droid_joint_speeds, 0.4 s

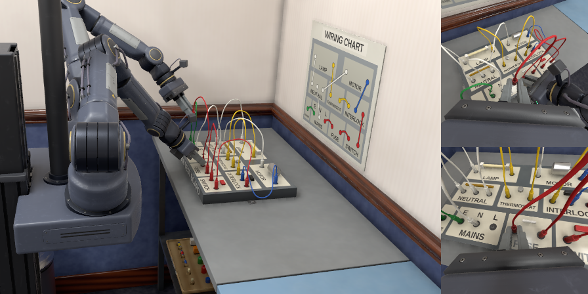R joints -86 85 -34 89 -59 11 119, 418 248 55, 69 18 -70, 25 -97 0, 11. L joints 109 28 85 124 -13 26 -62, 394 325 203, 55 -39 -74, -58 -81 0, 11. Torso joints 534. Base. Camera 11 -1308 750, 27 89 -37, 96 -27 6

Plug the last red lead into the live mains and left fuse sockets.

[-0.05, -0.03, -0.04, 0.04, 0.01, 0.00, 0.02, 0.77, 0.00, 0.00, 0.00, 0.01, 0.00, -0.01, 0.00, 1.00, 0.001, 0.000, 0.000, 0.000]
